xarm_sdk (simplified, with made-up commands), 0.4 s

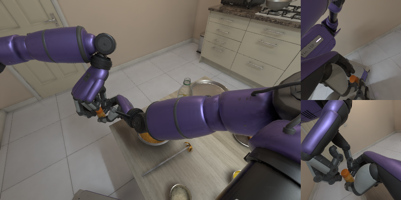R 652 -45 94, -17 85 -50, 98 19 -1, 35, tips 23 50 218, 41 111 219, 11 112 220, -17 75 98, -39 73 89. L 648 -36 154, 0 0 -100, 85 -53 0, 42, tips 28 -46 218, 42 -116 219, 11 -113 219, -17 -74 99, -39 -72 90. Camera 259 -457 679, 67 20 -72, 22 -97 -7
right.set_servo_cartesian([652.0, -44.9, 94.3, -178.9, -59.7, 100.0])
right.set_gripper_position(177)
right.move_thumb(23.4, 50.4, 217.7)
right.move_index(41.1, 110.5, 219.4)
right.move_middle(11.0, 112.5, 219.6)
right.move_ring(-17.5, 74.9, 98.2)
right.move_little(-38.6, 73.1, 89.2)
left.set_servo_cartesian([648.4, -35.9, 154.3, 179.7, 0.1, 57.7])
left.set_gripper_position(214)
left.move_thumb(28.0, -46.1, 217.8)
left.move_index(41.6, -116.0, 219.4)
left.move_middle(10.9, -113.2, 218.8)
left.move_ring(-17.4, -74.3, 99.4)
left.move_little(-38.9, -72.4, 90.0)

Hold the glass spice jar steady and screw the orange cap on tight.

right.set_servo_cartesian([651.8, -44.4, 95.1, -179.0, -59.8, 100.1])
right.set_gripper_position(102)
right.move_thumb(25.9, 75.4, 211.0)
right.move_index(39.3, 97.6, 215.7)
right.move_middle(10.6, 102.7, 216.2)
right.move_ring(-18.1, 74.9, 98.4)
right.move_little(-37.6, 72.6, 89.2)
left.set_servo_cartesian([647.8, -36.5, 156.3, 179.8, 0.2, 57.6])
left.set_gripper_position(274)
left.move_thumb(26.4, -41.5, 217.8)
left.move_index(41.5, -121.6, 219.4)
left.move_middle(10.9, -122.0, 218.8)
left.move_ring(-17.3, -73.5, 111.5)
left.move_little(-38.2, -70.4, 100.2)
